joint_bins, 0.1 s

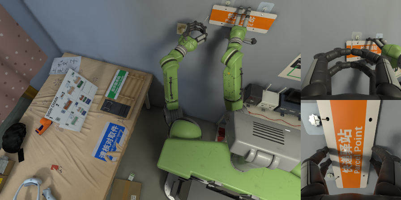R joints -38 42 51 52 117 75 1, 718 106 724, 100 2 -3, -3 0 -100, 104, tips 18 -61 147, 18 59 147, -18 59 147, -18 -61 147. L joints 29 1 83 72 78 -77 92, 600 273 749, 92 -35 18, -35 -94 0, 0, tips 18 7 130, 18 -6 131, -18 -6 130, -18 5 130. Torso joints 751. Base. Camera -127 213 1416, 37 21 -90, 35 -93 -7

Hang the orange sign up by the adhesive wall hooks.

128 128 128 128 128 128 128 211 128 109 127 128 158 129 128 158 129 128 92 129 128 128 128 128 128 128 128 0 128 128 128 128 128 128 128 128 128 128 128 128 128 128 128 128
